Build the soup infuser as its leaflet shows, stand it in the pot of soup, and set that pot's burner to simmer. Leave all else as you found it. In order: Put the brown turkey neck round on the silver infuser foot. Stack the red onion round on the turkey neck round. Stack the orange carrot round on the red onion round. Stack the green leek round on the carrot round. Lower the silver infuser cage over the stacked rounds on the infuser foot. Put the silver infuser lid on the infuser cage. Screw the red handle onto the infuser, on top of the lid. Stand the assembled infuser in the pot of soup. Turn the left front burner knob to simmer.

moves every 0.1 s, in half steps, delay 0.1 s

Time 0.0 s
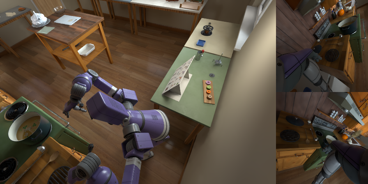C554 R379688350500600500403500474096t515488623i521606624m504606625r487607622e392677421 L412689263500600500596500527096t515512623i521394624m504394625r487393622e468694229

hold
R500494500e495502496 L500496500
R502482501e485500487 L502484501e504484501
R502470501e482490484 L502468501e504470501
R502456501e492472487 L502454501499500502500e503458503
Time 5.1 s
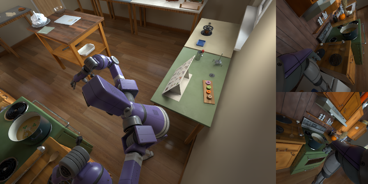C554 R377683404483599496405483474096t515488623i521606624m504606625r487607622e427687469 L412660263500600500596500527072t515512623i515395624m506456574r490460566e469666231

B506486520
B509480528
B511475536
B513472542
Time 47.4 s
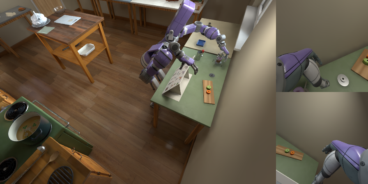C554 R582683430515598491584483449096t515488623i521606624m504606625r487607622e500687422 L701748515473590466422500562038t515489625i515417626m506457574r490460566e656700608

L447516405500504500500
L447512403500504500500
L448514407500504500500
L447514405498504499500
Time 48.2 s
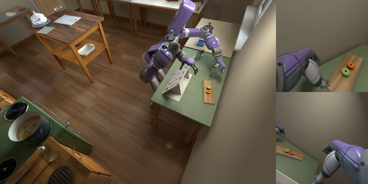C554 R582683430515598491584483449096t515488623i521606624m504606625r487607622e500686422 L678754474471590468426500567038t515489625i515417626m506457574r490460566e663705578

L447516405500502500500e497514411
L448512407500504500500e491512411
L448516407500504500500e485514411
L458534423498504499500e480522424
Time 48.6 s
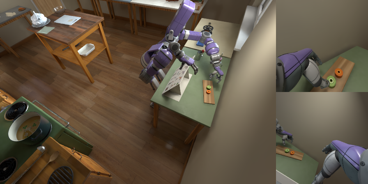C554 R582683430515598491584483449096t515488623i521606624m504606625r487607622e500687422 L666757453469590469427499569038t515489625i515417626m506457574r490460566e661708558

L469548441
L481550467
L493542489
L500522500
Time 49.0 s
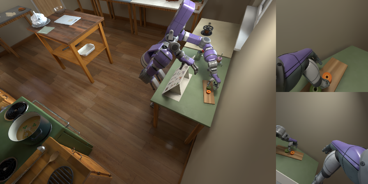C554 R582683429515598491584483449096t515488623i521606624m504606625r487607622e500687422 L660767442469590469428500570038t515489625i515417626m506457574r490460566e657714550

hold
hold
hold
L499512497t500497500i500502500
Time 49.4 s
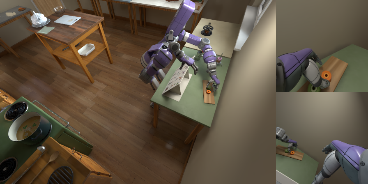C554 R582683430515598491584483449096t515488623i521606624m504606625r487607622e500687422 L660769443469590468428500570038t515489625i515417626m506457574r490460566e657714550

L497526497t500495500i500504500
L496536494
L494538492t500496500i500505500
L494536494t500497500i500506500
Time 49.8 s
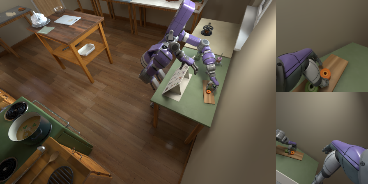C554 R582683430515598491584483449096t515488623i521606624m504606625r487607622e500687422 L659776441469590468428500570031t515485625i515421626m506457574r490460566e655718548

L495528496t500496500i500506500
L498514499t500496500i500507500
Lt500496500i500507500
Lt500495500i500507500
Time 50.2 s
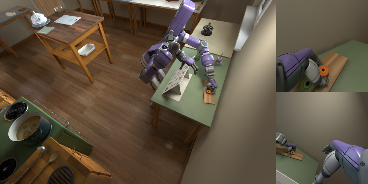C554 R582683430515598491584483449096t515488623i521606624m504606625r487607622e500687422 L658779441469590468428500570023t515480625i515429626m506457574r490460566e654721547

Lt500495500i500507500
Lt500496499i500505499
Lt500494499i501508498m500500497r500500498
Li501507498r500500497
Lt501490498i501509498m500500497
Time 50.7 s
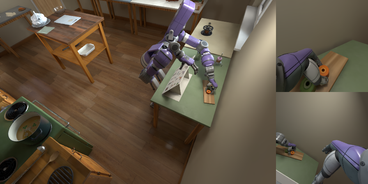C554 R582683430515598491584483449096t515488623i521606624m504606625r487607622e500687422 L658779441469590468428500570021t515480625i515432626m507456573r490460565e654720547

L500498500m500500497r500500497
L502482501e506482500
L503462503t500491499m500500497r500500497
L508442513
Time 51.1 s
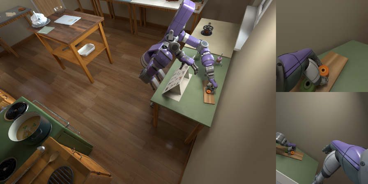C554 R582683430515598491584483449096t515488623i521606624m504606625r487607622e500687422 L659777441469590468428500570020t515479624i515432626m507456569r490460561e655717548

L517434526m500500497r500499498
L529432547502498501500
L539440567
L548446579500496500500e525462579
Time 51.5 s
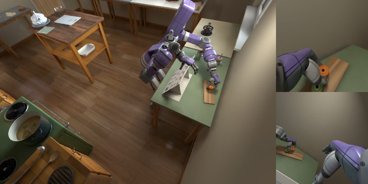C554 R582683429515598491584483449096t515488623i521606624m504606625r487607622e500687422 L663763449470590468428500569020t515480625i515432626m507456566r490459559e660710558

L549452583e518466581
L550452586500496500500e511468583
L550452586e505468582
L550456586501498503500e500472578
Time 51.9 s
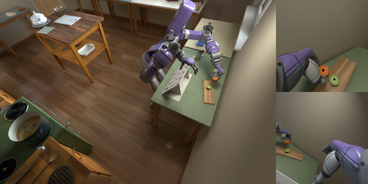C554 R582683430515598491584483449096t515488623i521606624m504606625r487607622e500687422 L674752467471590467426501567020t515480625i515432626m507456566r490459559e663703576

L551454584501498503500e496476572
L552454586500496500500e491476573
L550460586500496500500
L555464591500496500500
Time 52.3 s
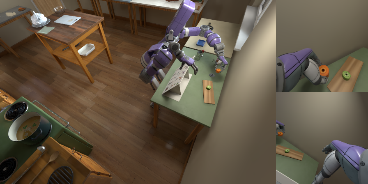C554 R582683430515598491584483449096t515488623i521606624m504606625r487607622e500687422 L685742485472590466424500565020t515480625i515432626m507456566r490459559e661698593

L553472589
L555478591502496501500
L555482591
L556488594500496500500e481492546
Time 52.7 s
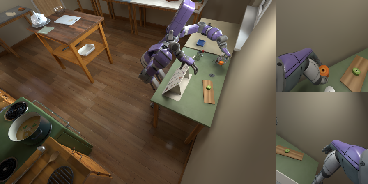C554 R582683430515598491584483449096t515488623i521606624m504606625r487607622e500687422 L697737505472590466422500563020t515480625i515432626m507456566r490459559e657697605

L556494594500496500500
L558498594500496500500
L554500593500496500500
L556500594
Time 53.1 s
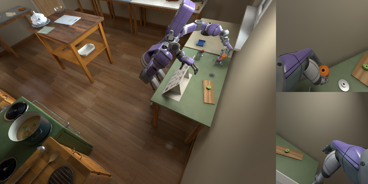C554 R582683430515598491584483449096t515488623i521606624m504606625r487607622e500687422 L709735525473590465421500561020t515480625i515432626m507456566r490459559e653697613

L556498594502496501500
L551498588
L546498578500496500500e496494505
L535500560
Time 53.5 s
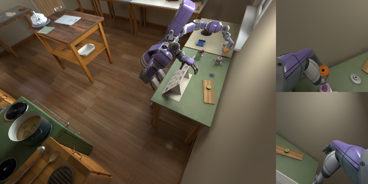C554 R582683430515598491584483449096t515488623i521606624m504606625r487607622e500687422 L721735545474590464419500559020t515480625i515432626m507456566r490459559e652697616

L523498539
L511502518
hold
hold
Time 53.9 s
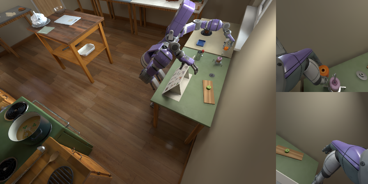C554 R582683430515598491584483449096t515488623i521606624m504606625r487607622e500687422 L725735552474590464419500558020t515480625i515432626m507456566r490459559e652697615

L501498498
L499498497
L489500488
L478504478
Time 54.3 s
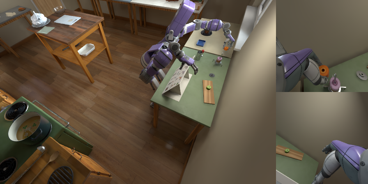C554 R582683430515598491584483449096t515488623i521606624m504606625r487607622e500687422 L725735551474590464419500558020t515480625i515432626m507456566r490459559e652697616

L468504469
L465504466
L474508475
L484514484
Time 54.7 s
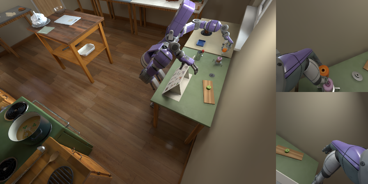C554 R582683430515598491584483449096t515488623i521606624m504606625r487607622e500687422 L718736544474590464418500558020t515480625i515432626m507456566r490459559e650697618

L493516496
L498516499
L500514500
L500518500
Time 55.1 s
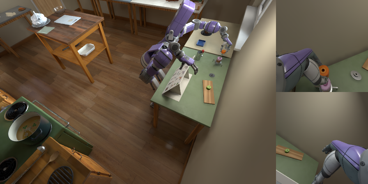C554 R582683430515598491584483449096t515488623i521606624m504606625r487607622e500687422 L717739544474590464418500558020t515480625i515432626m507456566r490459559e650698619

L500532500
L502544501
L502552501
L500554500
